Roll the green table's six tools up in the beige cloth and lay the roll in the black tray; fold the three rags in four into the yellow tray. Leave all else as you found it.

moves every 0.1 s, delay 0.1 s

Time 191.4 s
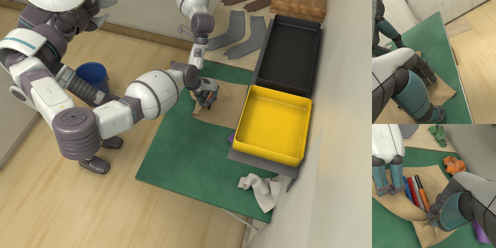C556 R517764459492600497592509538000t518551653i530561654m504559654e424680365 L508774501499600498511502599059t521482653i530402655m506402655e479710634

L500503498
hold
L500501500
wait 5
L500502500t501500500
hold
L500501499
hold
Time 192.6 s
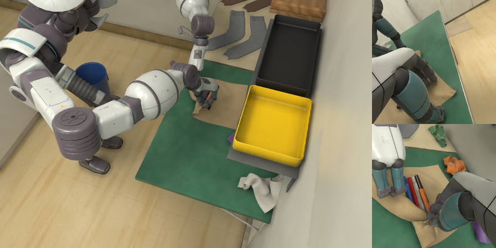C556 R517764459492600497592509538000t518551653i530561654m504559654e424680365 L508775500499600498511502599060t521482653i530402655m506402655e480711633

L500502497
L499502495
L499501493t500498500
L499501492
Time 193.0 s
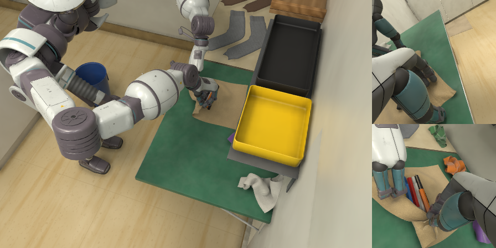C556 R517764459492600497592509538000t518551653i530561654m504559654e424680365 L508775499499600499511501599063t521485653i530402655m506402655e481711632

L499501492t500496500
L499501492t500496500
L499501492t500495500
L499501493
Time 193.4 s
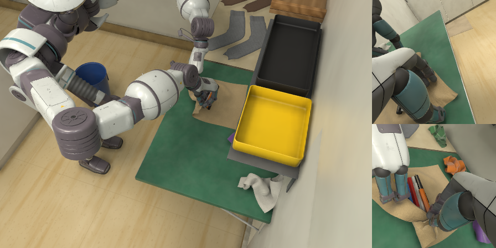C556 R517764459492600497592509538000t518551653i530561654m504559654e424680365 L508775496499600499511501599061t521484653i530402655m506402655e483711630

L499502494
L499501494t500496500
L499501495
L500502496t501496499
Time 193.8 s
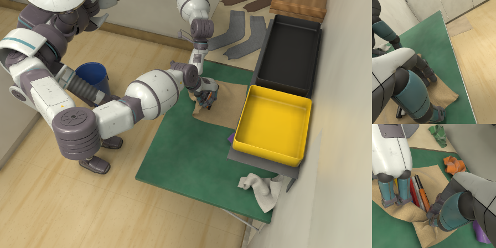C556 R517764459492600497592509538000t518551653i530561654m504559654e424680365 L507775494499600499511501599059t521482653i530402655m506402655e484711628

hold
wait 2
Li500502500m500502500
Lt500495501i500505500m500505500
Lm500505500
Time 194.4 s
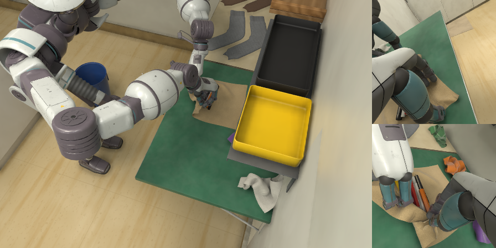C556 R517764459492600497592509538000t518551653i530561654m504559654e424680365 L507775493499600499511501599058t522482653i530403655m506403655e484711628

Li500506500m500505500
Lt500495500i500506500m500505500
L500501499t500494500i500506500m500505500
Li500506500m500505500
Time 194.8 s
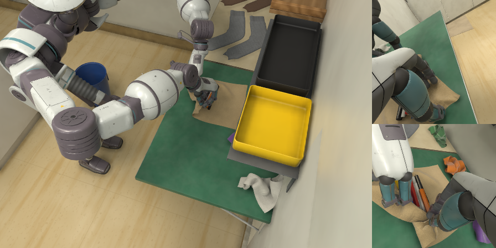C556 R517764459492600497592509538000t518551653i530561654m504559654e424680365 L507775493499600499511501599050t522481654i530410655m506410655e484711628

Lt500494500i500506500m500505500
L500502500t500493500i500506500m500506500
Lt500493499i500506500m500506500
L500501500t500492499i500506500m500506500
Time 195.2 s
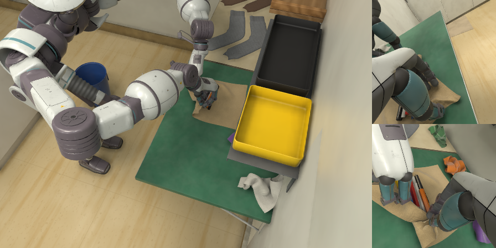C556 R517764459492600497592509538000t518551653i530561654m504559654e424680365 L507775493499600499511501599040t522478654i530417655m506416655e484711628

Lt500492499i500506500m500506500
L500501500t500494500i500506500m500506500
Lt500494500i500506500m500506500
L500502500t500494500i500506500m500506500
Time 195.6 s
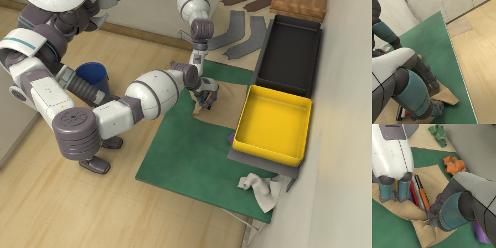C556 R517764459492600497592509538000t518551653i530561654m504559654e424680365 L507775493499600498511502599027t522471654i530424655m506423655e484711628

Lt500493500i500506500m500506500
Lt500492500i500507500m500506500
L500501499t500491499i500507499m500506499
Lt500490499i500507499m500506499
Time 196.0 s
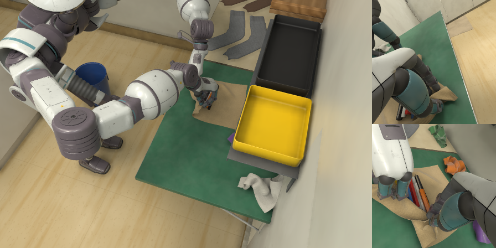C556 R517764459492600497592509538000t518551653i530561654m504559654e424680365 L507775493499600499511502599016t521467654i530432655m506430655e484711628

Lt500491499i500506499m500506499
L500501500m500505500
Lt500493500i500503500m500505501
Lt500494500m500503500
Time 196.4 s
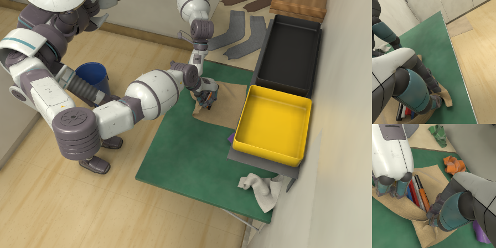C556 R517764459492600497592509538000t518551653i530561654m504559654e424680365 L507775493499600498511502599001t521459654i530438654m506437654e484711628

L500502500t500493500
Lt500491499
L500502500t500490499
Lt501489497i499505498m500503499
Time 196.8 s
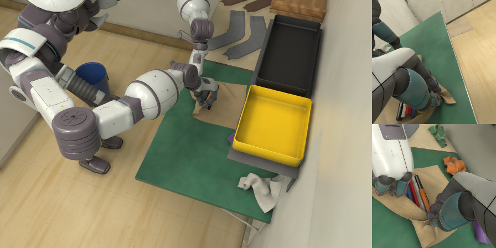C556 R517764459492600497592509538000t518551653i530561654m504559654e424680365 L507775493499600498511502599000t521457655i530437655m506438655e484711628

L500501500t502475491i499515494m501508496
Lt504462484i498523490m501512494
Lt505458481i498526487m501513492
L500501500m501512493
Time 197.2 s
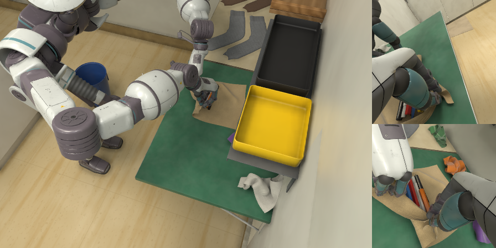C556 R517764459492600497592509538000t518551653i530561654m504559654e424680365 L507775493499600498511502599000t521455655i531438655m505441654e484711628

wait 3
L500502500
hold
hold
L501501499
hold
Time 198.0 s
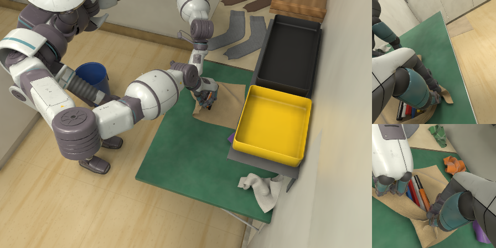C556 R517764459492600497592509538000t518551653i530561654m504559654e424680365 L507775493499600498511502599000t521454654i530437655m504442653e484711628

L500502500
hold
L500501500
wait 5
L501499501
L501497502
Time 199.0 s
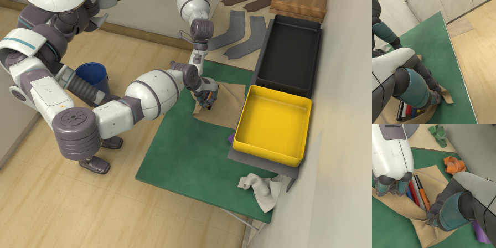C556 R517764459492600497592509538000t518551653i530561654m504559654e424680365 L507775493499600498511502599000t521454654i530437655m504442653e484711628

L502494504
L503492505
R499500499 L504491505
L505491506
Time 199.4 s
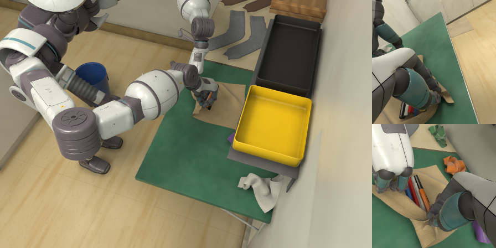C556 R517764459492600497592509538000t518551653i530561654m504559654e424680365 L508772495499600498511502599000t521454654i530437655m504443653e483711629

L506492506500498500500
L507492507501496500500
L507493508501494499500
R500500499 L509493508501491499500
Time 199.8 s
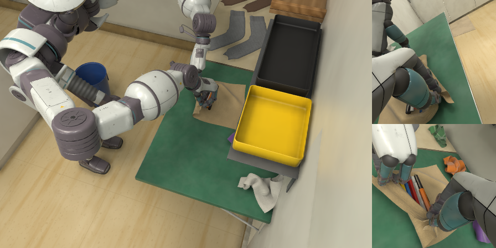C556 R516764459492600497592509538000t518551653i531561654m504559654e423680365 L511769497499600498508502600000t521454654i530437655m504442653e481709631

L510494508501489500500m503509495
R499500498 L510494508501489500500t505461482
L510496507501489500500e495493507
L510496506501489500500
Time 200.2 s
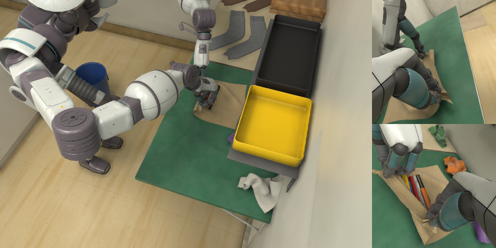C556 R516764459492600497592509539000t519551653i531561655m504559654e423680365 L515766500500600499493501600000t521453654i530436655m507440655e480707634

R500500496 L511497504502490500500
L513497502503490500500
R500501496499501500500 L515499500504490501500
R500501496 L516499499505490501500
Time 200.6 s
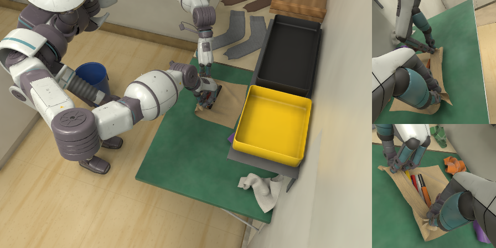C556 R516764459492600498592509539000t519552653i531561655m503560654e423680365 L520765500499600501479499598000t521453654i531436655m507439655e481706632

L516499499505491500500
L515498499505492500500
R499500496 L512499500504493500500
L509500501503495500500
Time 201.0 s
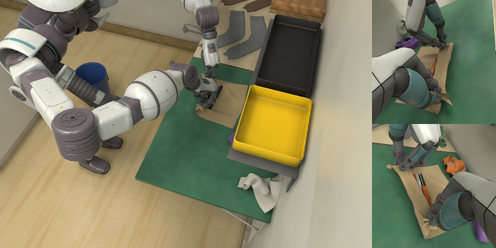C556 R516764459492600498592509538000t519552653i531562655m503560654e423680365 L525764499497600506468493595000t521453654i531436655m508438655e484704628

hold
hold
L502501504
hold
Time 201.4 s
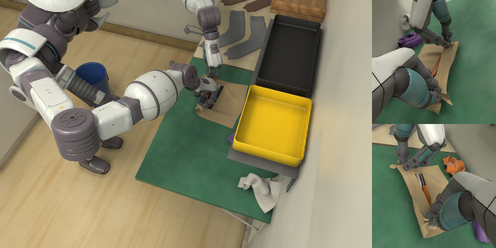C556 R516764459492600498592508538000t519552653i531562655m503560654e423680365 L527764498497600507466492594000t521453654i531436655m508438655e484704627

hold
hold
hold
hold
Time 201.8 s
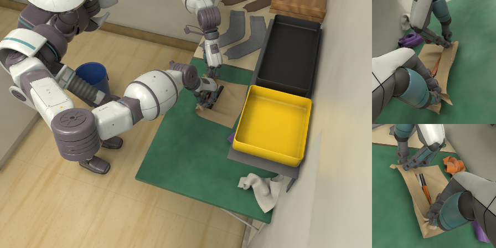C556 R516764459492600498592508538000t519552653i531562655m503560654e423680365 L527764498497600507466492594000t521453654i531436655m508438655e484704627

hold
L503500501
R500501496 L504500499e502495497
R501500495 L504499497
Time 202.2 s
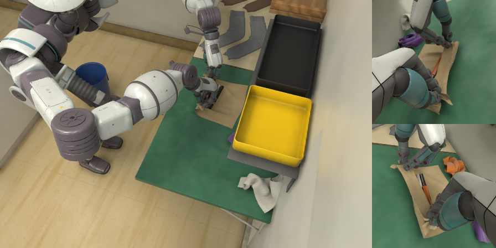C556 R516764458492600498592508538000t519552653i531562655m503560654e423680365 L527764498497600507466492594000t521453654i531436655m508438655e485703626

R502500496 L504499495501499500500
R502499496 L504499495
R502499497 L505499494
L504499495
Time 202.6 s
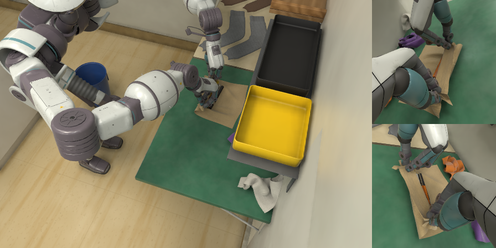C556 R517764458492600497592509538000t519552653i531562655m503560654e423680365 L528763495497600508466492594000t521453654i531436655m508438655e487703624

R501500498 L503499496
L502499498
L501499499
hold
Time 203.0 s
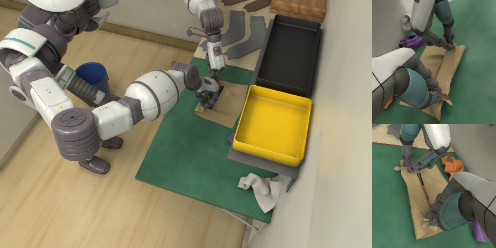C556 R517763457492600497592509538000t519552653i531562655m503560654e423680365 L529763494497600508465491593000t521453654i531436655m508438655e487703622

L500500500
R500500499
R501500499 L501500500
R503501499500500500500 L503500499500499501500
R505502498501501501500 L506501498500498502500
R507502497502502501500 L508502498499497502500
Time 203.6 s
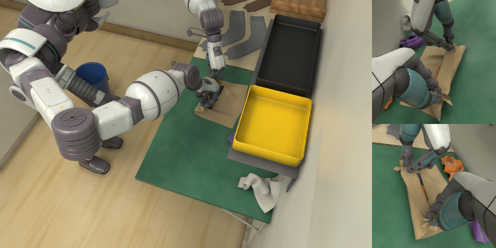C556 R518764457492600497592509538000t519552653i531562655m503560654e424681365 L530763494496600508465491593000t521453654i531436655m508438655e488703622

R509503496502502501500 L509502497499497502500
R510503496503502502500 L510501497499497503500
R510503496503503502500e504501503 L511501496499497503500
R511503496502503502500 L511502496499497503500
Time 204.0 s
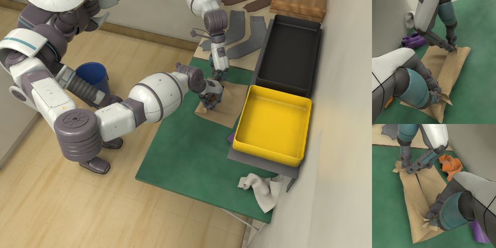C556 R522764456489599502593510535000t519552653i531562655m503560654e425682366 L533763492492599506461491592000t521453654i531436655m507438655e489704620

R510503497502502502500 L511503497500497503500
R509503496502502502500 L510503497500497503500
R509504496501502502500 L509502497500497503500
R509504496501502502500 L509502497500498503500
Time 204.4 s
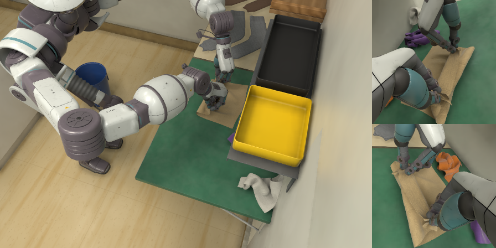C556 R526766455486599505594512532000t519552653i531562655m503560654e427684367 L537765491487599505458490590000t521453654i531436655m507439655e491705617

R508504497501502503500 L509502497501498503500
R508504497501502503500 L509503496501498503500e505497491
R508504497501502503500 L510503496502498503500
R508505497501502503500 L510503497502498503500
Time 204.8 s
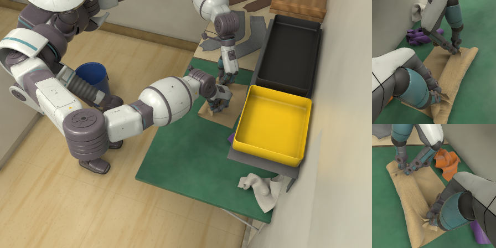C556 R529768453482598507594515530000t519552653i531562655m503560654e429686368 L541766489482598506456487589000t521453654i531436655m507439655e493704613

R507504498500502503500 L508503497502498502500
R506505498500501503500 L507503498502499502500
R505503498500501502500 L505502498501499502500
R503502498500501501500 L503501498
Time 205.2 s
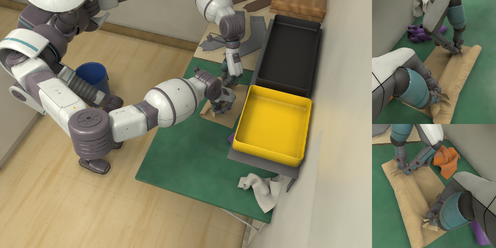C556 R532769453478597508594519528000t519552653i531562655m503560655e432688370 L544767488478597508455483588000t521453654i531436655m507438655e495705609

hold
R500500500
R500500500500500500500
hold
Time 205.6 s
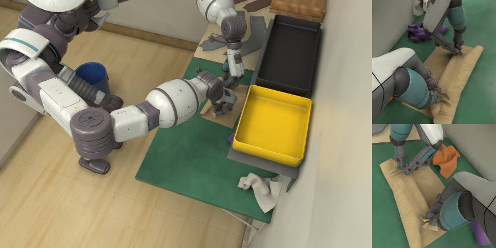C556 R532769452477597508594520528000t519552653i531562655m503560655e432688370 L544767488477597508454482587000t521453654i531436655m507439655e495705609

L501500500
R501501500e502498502 L502501500
R502503500e502499502 L502503499
R502504500e502500502 L503504499
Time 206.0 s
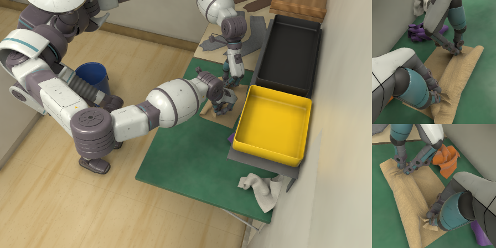C556 R533770452477597508594520528000t519552653i531562655m503560655e432688371 L545768488477597508455482587000t521453654i531436655m507439655e495706608

R502504499 L504504499
R502504499 L504504499
R501506499 L502506499
hold
